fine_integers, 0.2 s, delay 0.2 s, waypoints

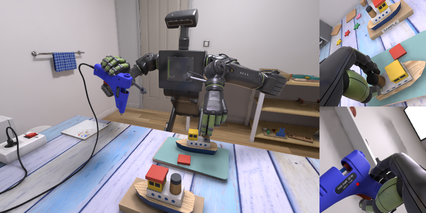R 617 -122 281, 99 -8 -15, 17 55 82, 40, tips 16 11 124, 21 65 125, 4 67 126, -13 69 123, -27 63 109. L 539 207 100, 1 0 -100, -99 -11 -1, 18, tips 16 -28 125, 24 -61 126, 7 -62 126, -11 -43 56, -22 -42 51. Base. Camera 1061 222 370, -88 -32 -34, -34 94 0
61741,-12167,28144,8899,15299,6613,4024,1633,1069,12447,2111,6466,12501,450,6721,12567,-1276,6931,12263,-2713,6261,10913,53919,20719,9998,-23383,20919,-59,1801,1550,-2822,12451,2449,-6082,12585,659,-6163,12572,-1051,-4306,5609,-2202,-4196,5096,0,0,0

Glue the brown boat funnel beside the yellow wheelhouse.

61691,-12612,28144,8898,15269,6605,2475,1633,2469,12347,2083,6139,12379,452,6469,12480,-1311,6633,12205,-2705,6242,10910,53919,20719,9998,-23373,20938,-59,394,1689,-4033,12147,2305,-5485,12441,629,-5585,12355,-1072,-4333,5603,-2128,-4102,5174,0,-34,-1
